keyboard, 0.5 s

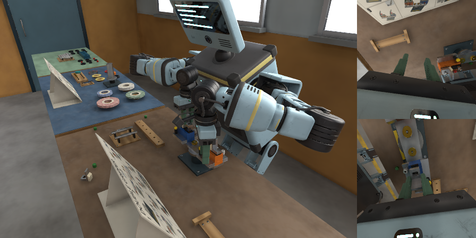R 23 524 976, -1 100 0, -86 -1 -51, 24. L 66 472 644, -1 100 -1, -4 1 100, 43. Base. Camera 701, -2 47 88, 100 3 0

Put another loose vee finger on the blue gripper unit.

R> f21 x23
